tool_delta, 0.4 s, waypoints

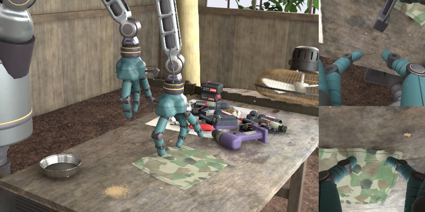R 62 689 1700, -1 100 1, 64 0 77, 87, tips 0 -60 232, 37 164 206, 0 56 234, -37 164 206. L -107 569 1805, 2 100 -2, -25 -1 -97, 56, tips 0 43 232, 37 -158 212, 0 -41 235, -37 -164 207. Camera 718, 1 29 96, 100 -2 0

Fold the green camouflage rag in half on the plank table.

R490499473500500500504t500499500i500500500m500502501r500500500 L500500500500500500501t500500500i500495495m500500500r500500500
